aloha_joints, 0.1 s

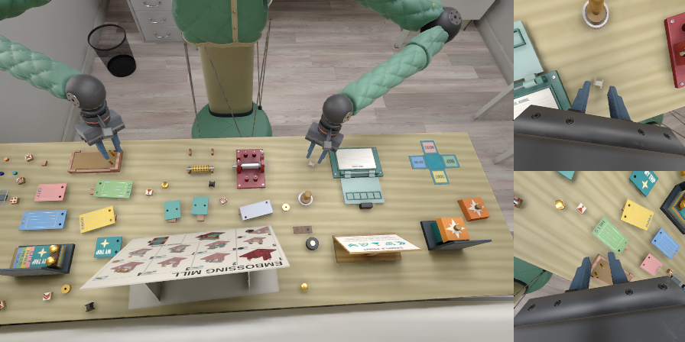R joints 60 73 -70 135 -120 84 14, 587 -341 950, 30 -6 -95, 71 -66 26, 31. L joints 36 71 -56 132 -122 71 27, 578 315 855, 27 -16 -95, -51 -86 0, 32. Torso joints 699. Base. Camera 1026 57 1722, -42 5 -91, 5 100 4
[0.634, 1.232, -0.974, 2.295, -2.129, 1.243, 0.473, 0.29, 1.039, 1.267, -1.216, 2.359, -2.086, 1.474, 0.240, 0.29, 0.699, 0.000, 0.000, 0.000]

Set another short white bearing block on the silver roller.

[0.618, 1.220, -0.983, 2.274, -2.150, 1.225, 0.464, 0.29, 1.039, 1.267, -1.216, 2.359, -2.086, 1.474, 0.240, 0.29, 0.699, 0.000, 0.000, 0.000]
